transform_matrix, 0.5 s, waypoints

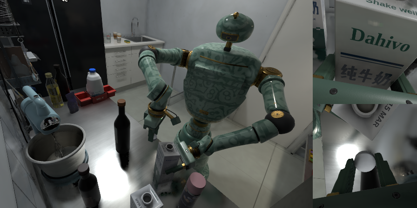R 590 -154 209, 1 -1 -100, 100 4 1, 35. L 610 -73 101, 68 -67 -30, -71 -71 0, 70. Base. Camera 986 9 655, -77 -32 -56, -45 89 11
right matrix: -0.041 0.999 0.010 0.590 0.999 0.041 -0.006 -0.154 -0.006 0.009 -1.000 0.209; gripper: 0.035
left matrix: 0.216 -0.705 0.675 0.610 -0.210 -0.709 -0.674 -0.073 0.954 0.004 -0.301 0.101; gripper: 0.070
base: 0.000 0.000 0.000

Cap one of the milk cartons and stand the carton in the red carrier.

right matrix: -0.742 0.670 0.011 0.603 0.670 0.742 -0.008 -0.079 -0.013 0.001 -1.000 0.264; gripper: 0.025
left matrix: 0.216 -0.707 0.673 0.610 -0.210 -0.707 -0.675 -0.072 0.954 0.005 -0.301 0.101; gripper: 0.066
